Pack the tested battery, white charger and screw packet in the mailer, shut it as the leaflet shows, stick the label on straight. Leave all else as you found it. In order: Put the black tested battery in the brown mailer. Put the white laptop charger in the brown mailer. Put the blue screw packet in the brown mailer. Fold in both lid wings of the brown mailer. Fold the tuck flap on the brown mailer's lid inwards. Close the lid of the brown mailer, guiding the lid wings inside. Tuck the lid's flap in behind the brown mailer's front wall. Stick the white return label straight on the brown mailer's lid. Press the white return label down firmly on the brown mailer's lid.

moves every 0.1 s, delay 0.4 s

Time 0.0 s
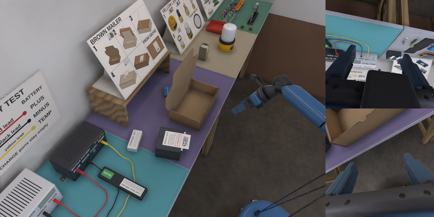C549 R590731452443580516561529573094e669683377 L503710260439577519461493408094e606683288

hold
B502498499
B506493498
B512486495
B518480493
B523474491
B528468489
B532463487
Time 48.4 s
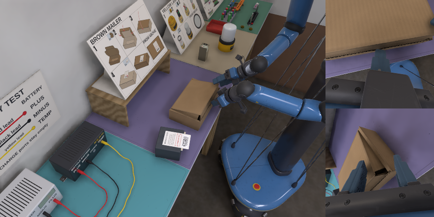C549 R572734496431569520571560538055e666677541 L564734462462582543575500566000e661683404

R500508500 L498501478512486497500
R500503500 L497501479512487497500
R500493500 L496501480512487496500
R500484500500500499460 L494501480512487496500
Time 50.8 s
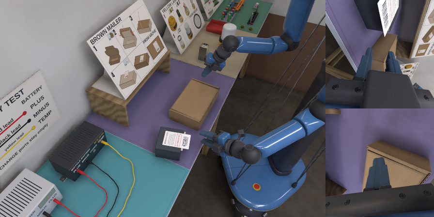C549 R552726505462592510591539490000e650683517 L543735411433539563478408533030e649684406

R496499503 L496500494505498498500
hold
hold
hold
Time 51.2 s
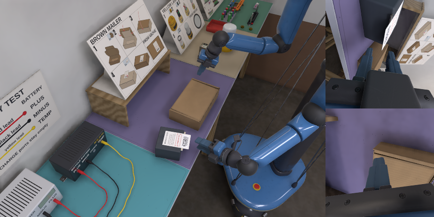C549 R547725508470595508593531479000e641684515 L538735404430531565468406510030e641683401

L500500500
hold
L494501503
L485502508
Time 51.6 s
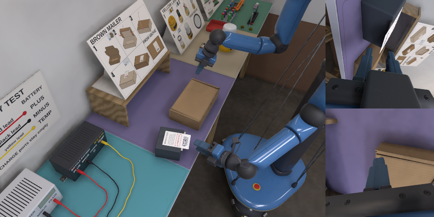C549 R546725508472596507593529478000e641684515 L537735403430530565467406507030e641683401

L480502510
L482501509
L487501507500500500470
L493501504
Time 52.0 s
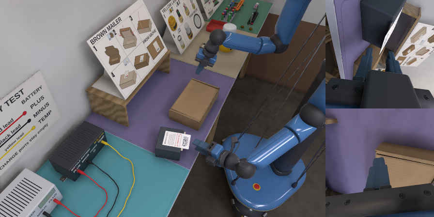C549 R546725508471596507593529478000e641684515 L534735404430530565467406507030e638682400

hold
L500499500
hold
hold
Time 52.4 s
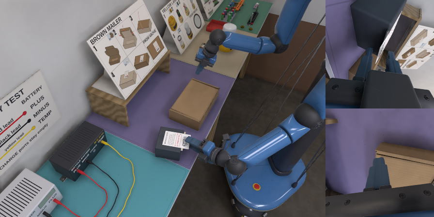C549 R546725508472596507593529478000e641684515 L528736408430530565467406507030e633681399

L501506500500499498500
hold
hold
hold
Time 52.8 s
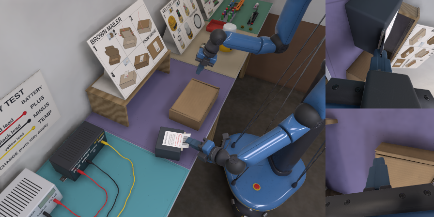C549 R547725508471596507593530478000e641684515 L528734408430528565469405507000e633681399

L503494500
L505480500
L505465502500500498500
L501458507500501499500
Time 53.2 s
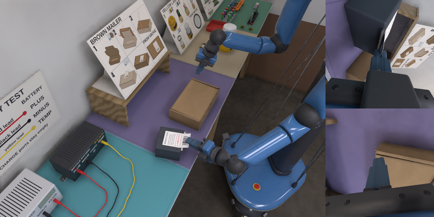C549 R546725508471596507593529478000e641684515 L528734408429528565469405507000e633681399

R501499500 L489463520500503499500
L477471533499505498500
L476478543499506498500
L485484549500506498500
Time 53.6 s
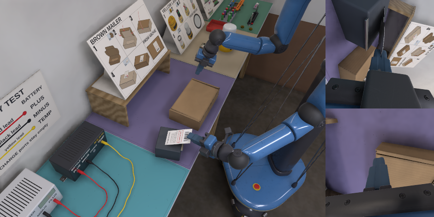C549 R546725508472596507593529478000e641684515 L529721409430530565466406507000e640683402

L497490552500506498500
L508494554499506499500
L514497555499506499500
L514498554500506498500
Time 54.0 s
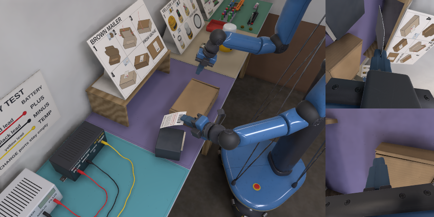C549 R546725508472596507593529478000e641684515 L520711427437533570464407511000e635682404

L518501552500506498500
L525506547500506498500
L535513538500506498500
L542517528499506498500
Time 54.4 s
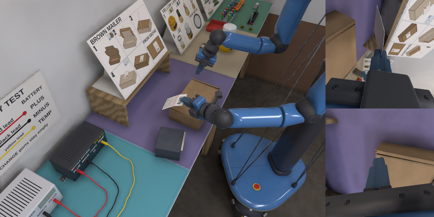C549 R546725508471596507593529478000e641684515 L525709451444535575463408515000e637682408

L539516519500505499500
L531513513500504499500
L517508507
hold
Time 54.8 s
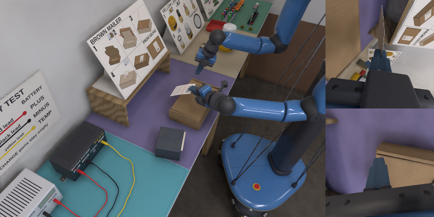C549 R546725508472596507593529478000e641684515 L539714468452538579461410520000e646684409

hold
hold
hold
hold
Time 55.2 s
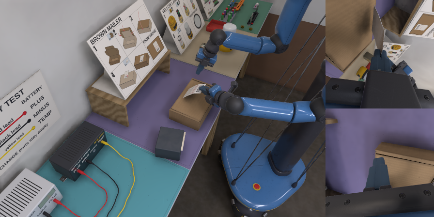C549 R546725508471596507593529478000e641684515 L547718471455538581461410521000e651684408

L501499500
hold
hold
hold
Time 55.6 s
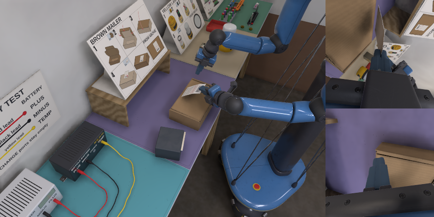C549 R546725508472596507593529478000e641684515 L547718471455538581461410521000e651684408

R494502489 L502508499
R487505476 L504517498
R480506465 L507520496
R476508458 L509520494
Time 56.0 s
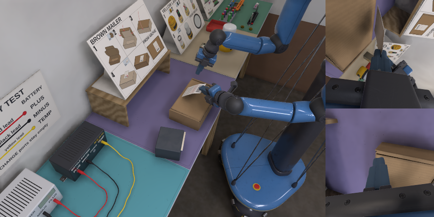C549 R546725508472596507593529478000e641684515 L547718471455538581461410521000e651684408

R474509455 L508519495
R475510458 L506516496
R483513470 L504514498
R491517483 L503511499
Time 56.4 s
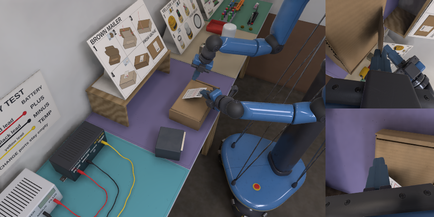C549 R538728494472596507593529478000e631683512 L550726470455538581461410521000e653684408

R497517493 L502506500
R499513499 L501502500500500500514
R501507501
hold
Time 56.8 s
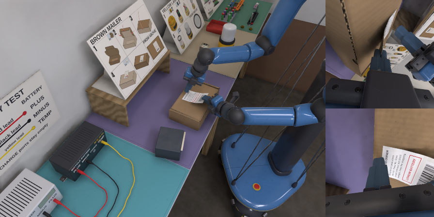C549 R530734480472596507593529478000e621681507 L552732469455538581461410521000e653684408

L501500500
hold
hold
L502500499
